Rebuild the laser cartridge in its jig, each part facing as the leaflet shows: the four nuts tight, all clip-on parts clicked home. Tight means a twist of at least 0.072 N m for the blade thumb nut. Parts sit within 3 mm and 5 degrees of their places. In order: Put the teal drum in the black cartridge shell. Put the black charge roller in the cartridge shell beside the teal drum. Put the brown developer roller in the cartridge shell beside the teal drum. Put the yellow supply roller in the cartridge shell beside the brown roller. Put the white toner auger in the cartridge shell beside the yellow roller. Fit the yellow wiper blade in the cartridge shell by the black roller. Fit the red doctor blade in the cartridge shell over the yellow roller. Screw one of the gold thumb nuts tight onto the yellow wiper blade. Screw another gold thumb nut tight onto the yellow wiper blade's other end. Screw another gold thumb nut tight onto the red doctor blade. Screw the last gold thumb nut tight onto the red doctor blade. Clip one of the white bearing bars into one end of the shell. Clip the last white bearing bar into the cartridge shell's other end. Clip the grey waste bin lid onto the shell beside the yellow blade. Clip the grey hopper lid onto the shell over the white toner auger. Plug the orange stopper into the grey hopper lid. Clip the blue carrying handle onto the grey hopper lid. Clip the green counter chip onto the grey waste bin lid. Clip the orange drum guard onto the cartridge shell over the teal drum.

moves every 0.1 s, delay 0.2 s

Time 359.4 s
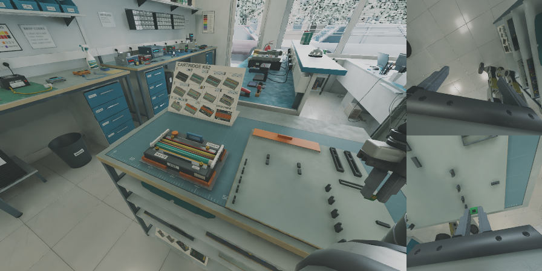C536 R589582298490597476591499458017e617525244 L375556253500600500591500542110e379505181 E475537

R448500517
R448499517
R448499516
R448500516
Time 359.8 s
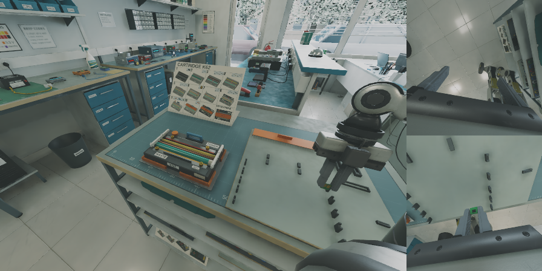C536 R566582305490597476591499458017e617529265 L375556253500600500591500542110e379505181 E475537

R448500516
R449499517
R449499517
R448499516
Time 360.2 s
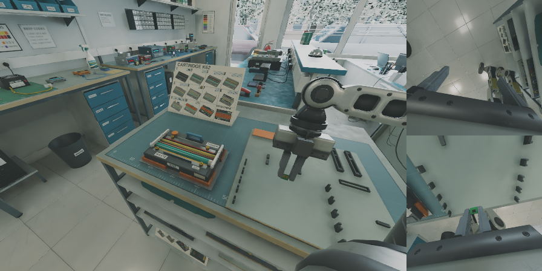C536 R544581312490597476591499458017e609534290 L375556253500600500591500542110e379505181 E475537

R448499516
R448499516e457506542
R448500516
R449500517
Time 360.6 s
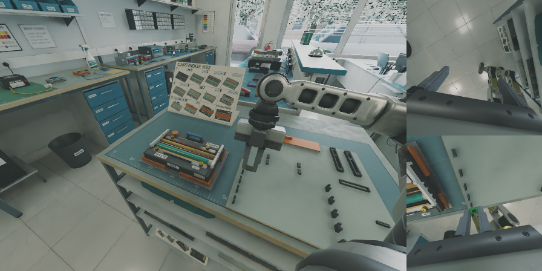C536 R521581319490597476591499458017e592539310 L375556253500600500591500542110e379505181 E475537

R449501516
R452504515
R458509514
R472513510
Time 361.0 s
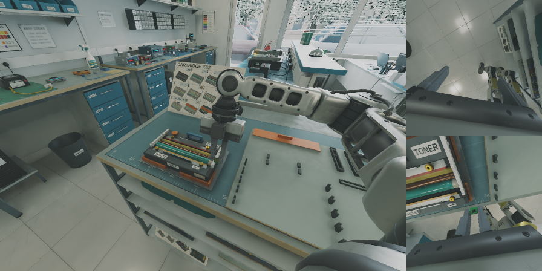C536 R498581326490597476591499458017e571541323 L375556253500600500591500542110e379505181 E475537

R485515505
R494511502
hold
hold
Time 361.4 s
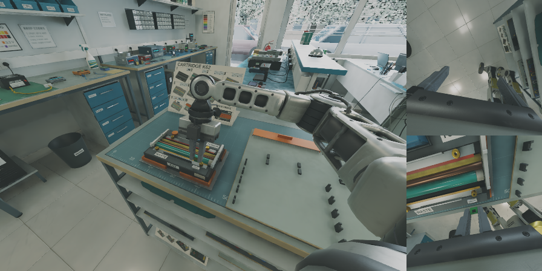C536 R488586329489597476591500458017e563543325 L375556253500600500591500542110e379505181 E475537

hold
hold
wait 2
R501505501
R501509501
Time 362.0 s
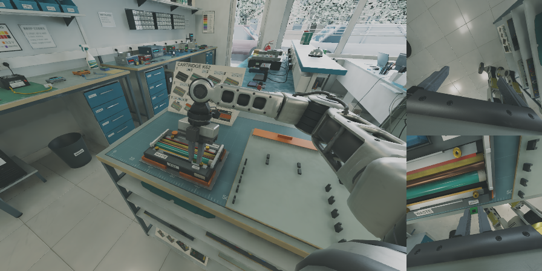C536 R487587329489597477591500458017e563543325 L375556253500600500591500542110e379505181 E475537

R501511500
R501510500
R500509500
R500508500
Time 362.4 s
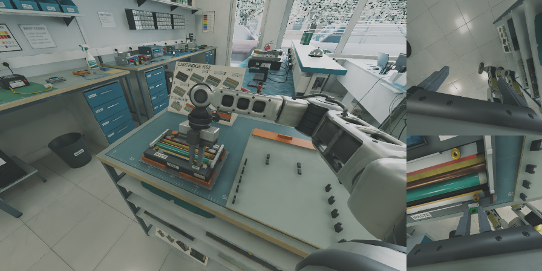C536 R488591329489597477591500458017e563545325 L375556253500600500591500542110e379505181 E475537

R500506500
hold
hold
R500505500
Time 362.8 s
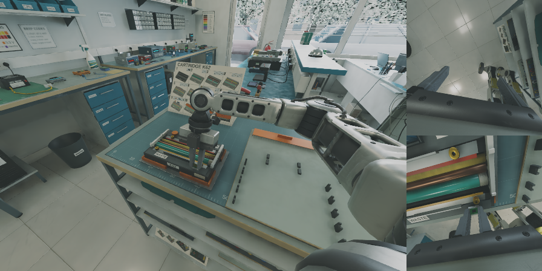C535 R488593330489597477591500458017e563546325 L375556253500600500591500542110e379505182 E475537

R500507500
R500510500
R500512499
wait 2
R501505500
R501500501
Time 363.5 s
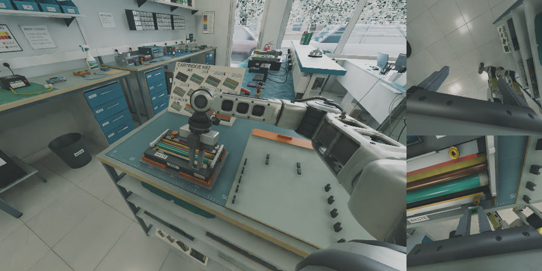C535 R488593330489597477591501458017e563546325 L375556253500600500591500542110e379505182 E475537

R501499501
hold
hold
hold
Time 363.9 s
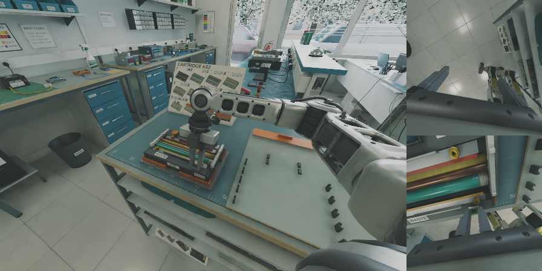C536 R488593329489597476591500458017e564546325 L375556253500600500591500542110e379505181 E475537

R501498501500500500510
R501498501500500500509
R500499500
hold
R500498500
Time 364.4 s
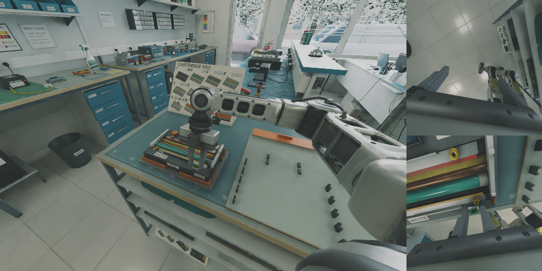C536 R488592329489597476591500458027e564546325 L375556253500600500591500542110e379505181 E475537

R502489501e501491501
R506480503500500500503
R519480509501500499500
R533485517502500499505
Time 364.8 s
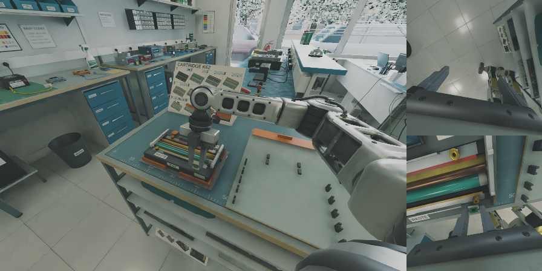C536 R488589330489597477591500458029e565543325 L375556253500600500591500542110e379505181 E475537

R542491522503500499500
R546496523503500498505
R548499524503500498500
R548500525503500498505
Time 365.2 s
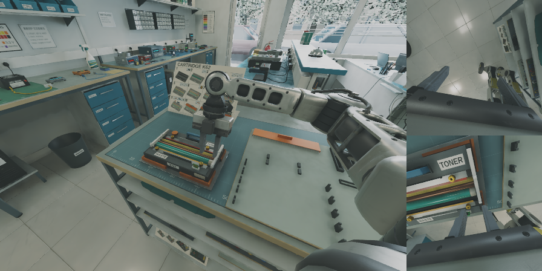C536 R503584337490597480591500457040e576540320 L375556253500600500591500542110e379505181 E475537

R548500525504500498500
R547500524504500498505
R547499524503500498500
R548499525503500498505e517494487
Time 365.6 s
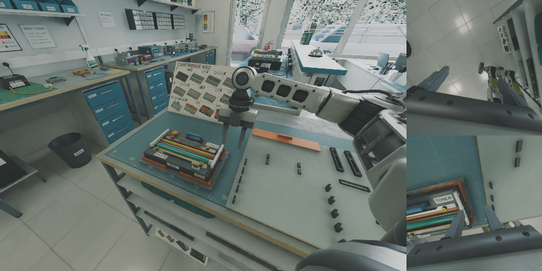C536 R524583348493599485591500457050e587539314 L375556253500600500591500542110e379505181 E475537

R548500524503500498500e515493488
R547500524504500498506
R547500525504500498500
R548499525504500498505
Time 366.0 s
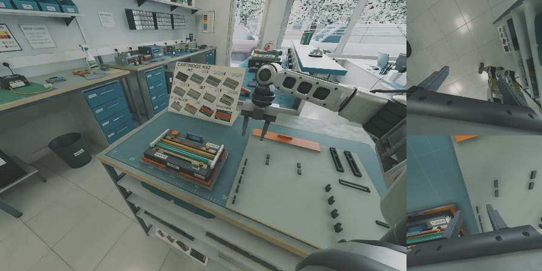C536 R545583359495599489591500457061e594537309 L375556253500600500591500542110e379505181 E475537

R547499524503500498500
R547500524503500498505
R547502525504500498500
R546505524504500498503
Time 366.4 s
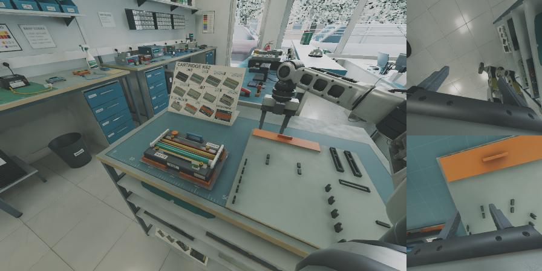C536 R566583369497600494591500458071e596537307 L375556253500600500591500542110e379505181 E475537

R540512521503500498500
R532520517503500498500
R518523510
R507520505
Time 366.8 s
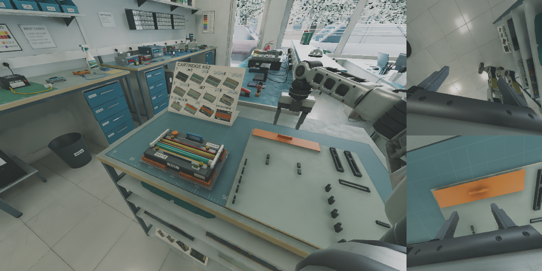C536 R585587379499600499591500458074e594538308 L375556253500600500591500542110e379505181 E475537

R502512502
hold
hold
hold
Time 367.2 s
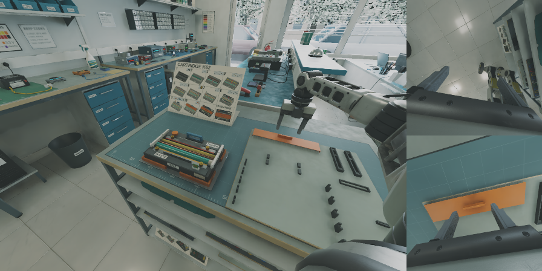C536 R588594381500600500591500458074e593539309 L375556253500600500591500542110e379505181 E475537

hold
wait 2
R499506499
R499513499
R499516499
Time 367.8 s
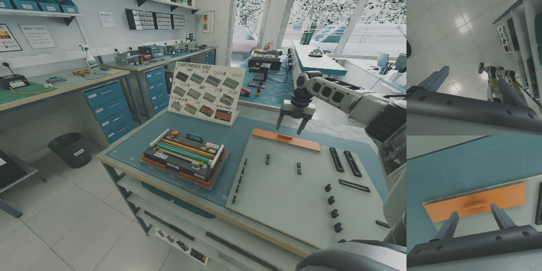C536 R588594381500600500591500458074e593540309 L375556253500600500591500542110e379505181 E475537

R499516500
R499515500500500501500e499501501
R500513500
R500507500
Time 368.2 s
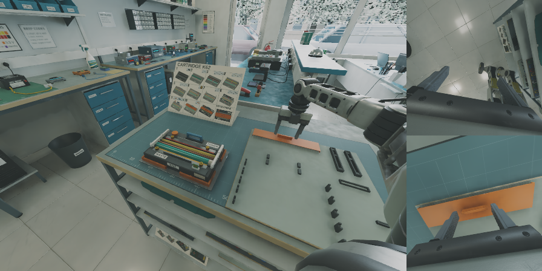C536 R588601380500600500591500458074e593541309 L375556253500600500591500542110e379505181 E475537

hold
hold
R501500500500500500460
R501500500500500500460
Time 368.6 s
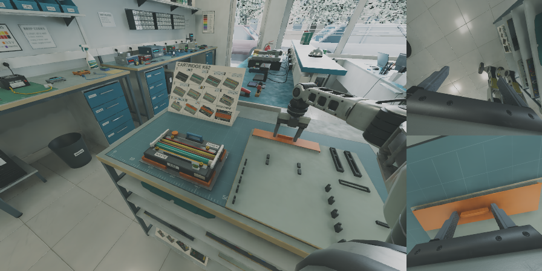C536 R588603380500600500591500458074e593542309 L375556253500600500591500542110e379505181 E475537

R500500500500500500460
R499500500500500500490
R500500500500500500490
R500500500500500500490
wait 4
R500488500
R499476500
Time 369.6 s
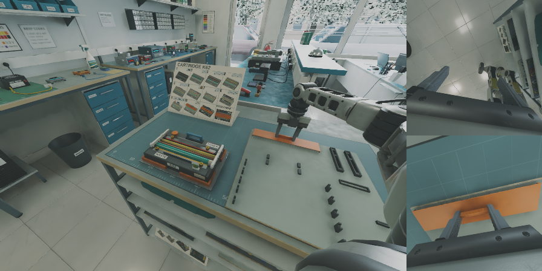C536 R588603380500600500591500458059e593542309 L375556253500600500591500542110e379505181 E475537

R495466499
R488463497
R477466494
R466472492
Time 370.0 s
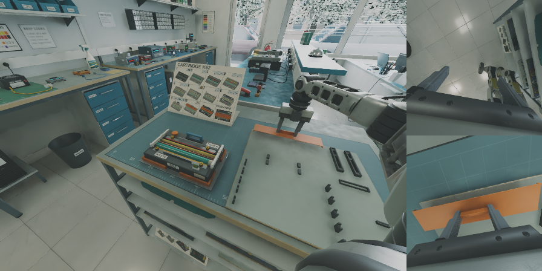C536 R586592380500600500591500458059e594538308 L375556253500600500591500542110e379505181 E475537

R457483490
R451492488
R449497487e494499506
R449499487e491499508
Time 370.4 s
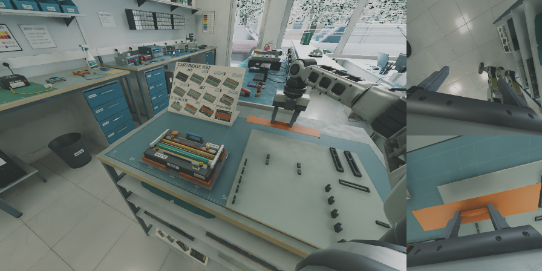C536 R571582376500600500591500458059e593537309 L375556253500600500591500542110e379505181 E475537

R448499488e487500511
R448499488e484500513
R448499488
R449499487
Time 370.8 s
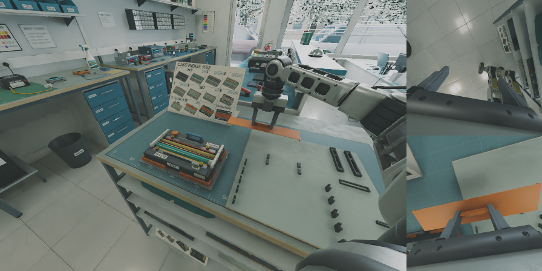C536 R548581371500600500591500457059e588537313 L375556253500600500591500542110e379505181 E475537

R449499487
R449499487
R449499488
R449499488
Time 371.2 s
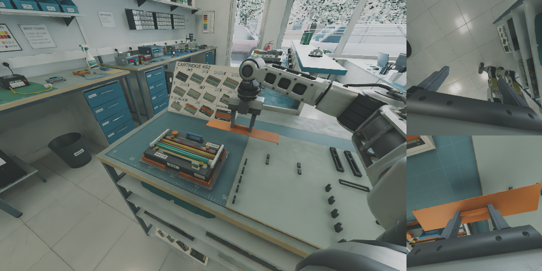C536 R526581365500600500590500457059e578538320 L375556253500600500591500542110e379505181 E475537

R449499488e467497513
R449499488e464496512
R449499487
R449500487
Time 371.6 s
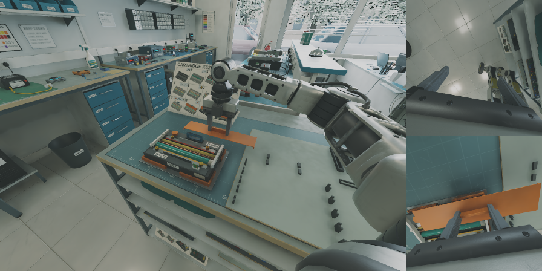C536 R503580360500600500591500458059e563537326 L375556253500600500591500542110e379505181 E475537

R452503489
R458506490
R471511493
R484513496
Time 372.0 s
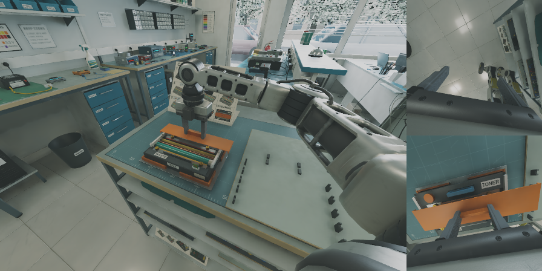C536 R482581355500600500591500458059e546538328 L375556253500600500591500542110e379505181 E475537

R494509498
R498503499
hold
hold
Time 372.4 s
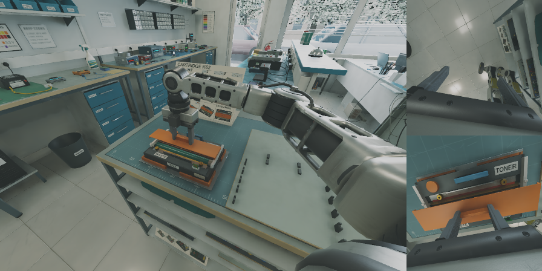C536 R475585353500600500591500458059e542540328 L375556253500600500591500542110e379505181 E475537

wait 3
R500506500
R500512500
R501513500
R501511500
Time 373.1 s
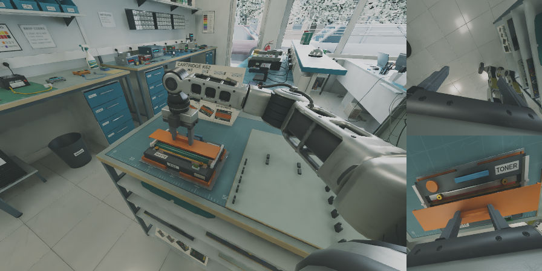C536 R475587353500600500591500458059e542541328 L375556253500600500591500542110e379505181 E475537

R500510500
R499509500
R500506500
R500502500
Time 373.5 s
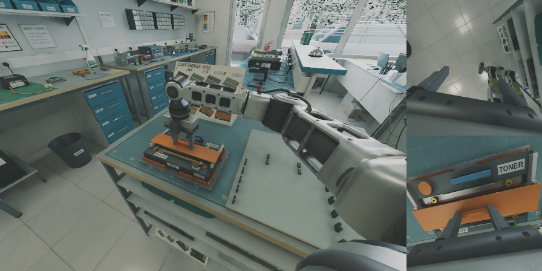C536 R475592353500600500591500458059e543543328 L375556253500600500591500542110e379505181 E475537

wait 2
R500505500
R500509500
R500513500
R500517500
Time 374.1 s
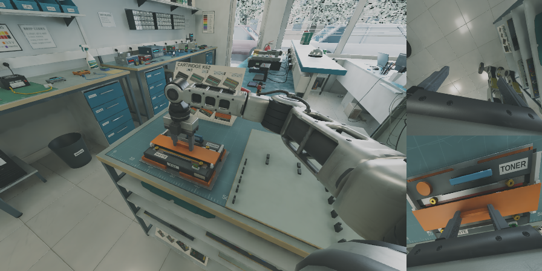C535 R475593353500600500591500458059e542544328 L375556253500600500591500542110e379505182 E475537

hold
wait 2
R501511500
R501507500
R500502500e502498500
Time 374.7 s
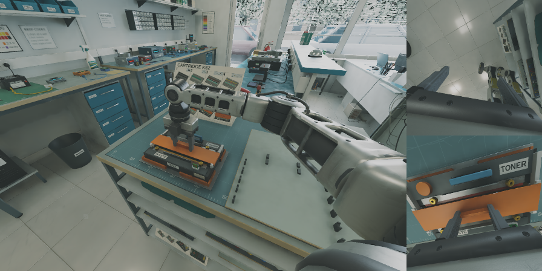C535 R475593354500600500591500458059e542544328 L375556253500600500591500542110e379505182 E475537

R500499500e499495501
R500498500
hold
hold
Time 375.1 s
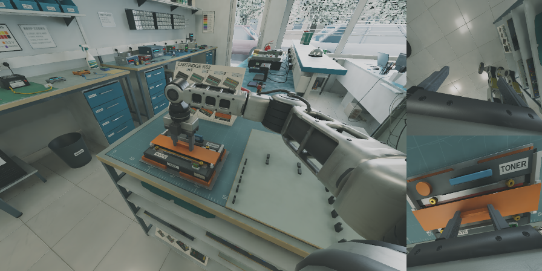C536 R475593353500600500591500458059e543543328 L375556253500600500591500542110e379505181 E475537

R500498500500500499510
R500498500500500499509
hold
R500500500499500500500
R501495500
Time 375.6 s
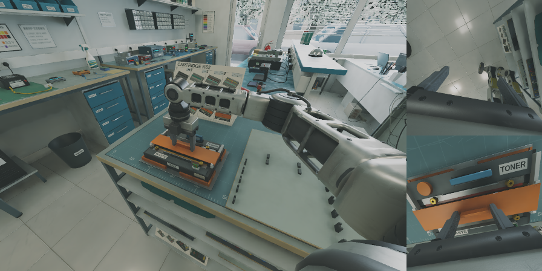C536 R475592353500600501591500458068e543542328 L375556253500600500591500542110e379505181 E475537

R501484500
R500472497
R501464492
R503461484500499500520
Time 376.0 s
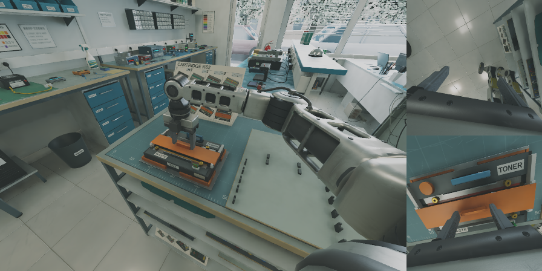C536 R476587353500600500590500457068e543540328 L375556253500600500591500542110e379505181 E475537

R505462474e509482500 Le500500499
R506466467500500500527e513473499
R507471465e513471498
R507477469499500500507e511476497
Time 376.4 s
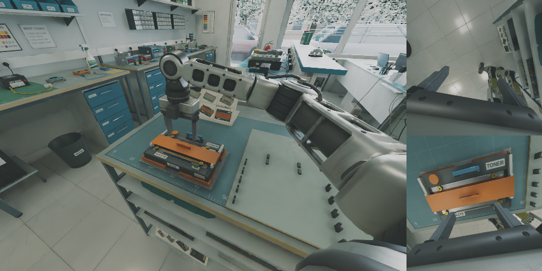C536 R477571344500600500591500458101e546531328 L375556253500600500591500542110e379505181 E475537

R505483477e505484498
R503490486e504488498
R501496494e501493499
hold
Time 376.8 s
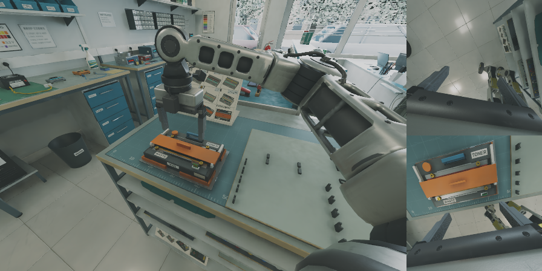C536 R479562332500600500591500458110e550523327 L375556253500600500591500542110e379505181 E475537

hold
hold
hold
hold
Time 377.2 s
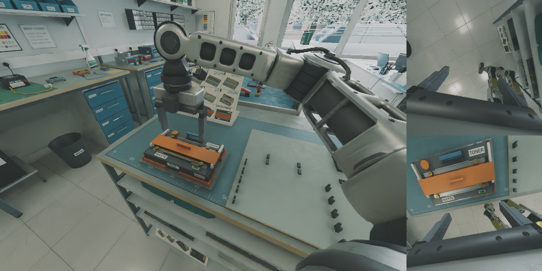C536 R480561332500600500591500458110e550522327 L375556253500600500591500542110e379505181 E475537

R500500500
hold
hold
hold
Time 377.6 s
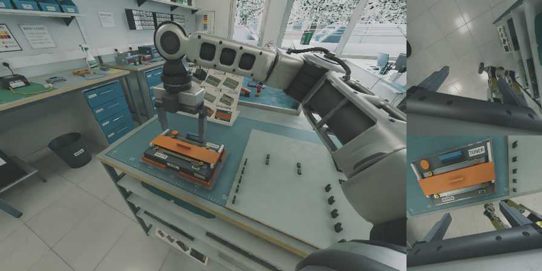C536 R480561332500600499591500458110e550522327 L375556253500600500591500542110e379505181 E475537

hold
hold
hold
hold
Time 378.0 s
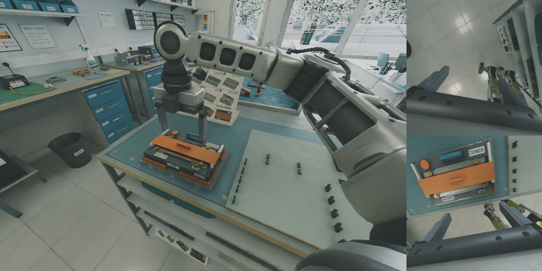C536 R480561332500600499591500458110e550522327 L375556253500600500591500542110e379505181 E475537

done
